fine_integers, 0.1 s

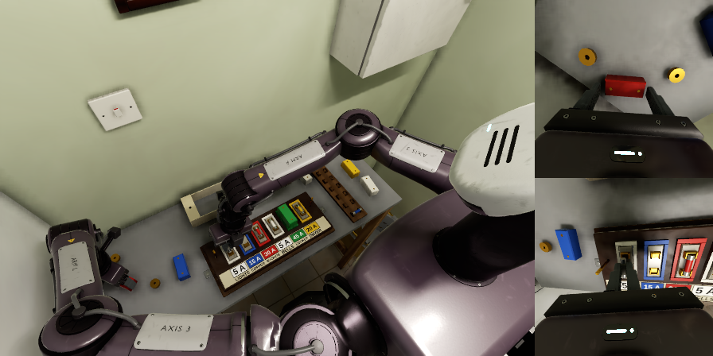R 404 230 926, 0 20 -98, 1 -98 -20, 9. L 488 547 887, 0 0 -100, -79 -61 1, 82. Base. Camera 83 298 1734, 48 -30 -82, -51 -86 2
40431,22977,92643,-29356,-80,-33,883,48832,54698,88678,28178,-13762,-34,8248,0,0,0

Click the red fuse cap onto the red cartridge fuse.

40413,22962,91944,-29351,-79,-45,0,48866,54763,87519,28187,-13774,-16,8248,-3,-9,2
